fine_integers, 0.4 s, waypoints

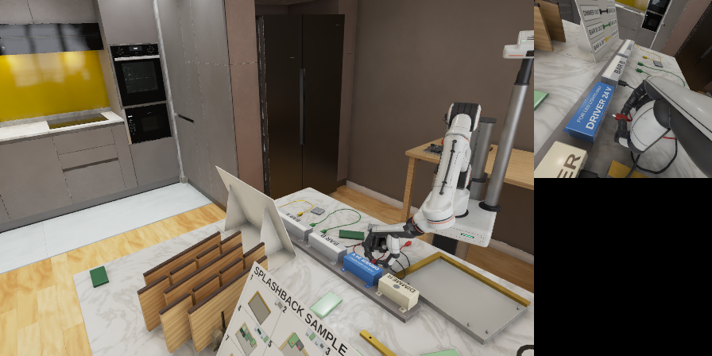R 643 -131 26, 31 -13 -94, -36 -93 1, 0, tips 24 51 155, 26 80 157, 9 65 87, -14 62 78, -32 60 71. Base. Camera 1623 164 795, -72 -57 -40, -60 80 -4
64273,-13100,2573,29747,-5568,5180,40,2370,5090,15471,2566,8027,15748,922,6492,8747,-1426,6176,7814,-3175,6043,7089,0,0,0

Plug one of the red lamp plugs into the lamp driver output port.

64723,-13257,2574,29607,-5854,5045,28,2594,6223,15022,2829,6777,15071,921,6396,8858,-1436,6181,7871,-3085,5986,7134,-2,-4,-1
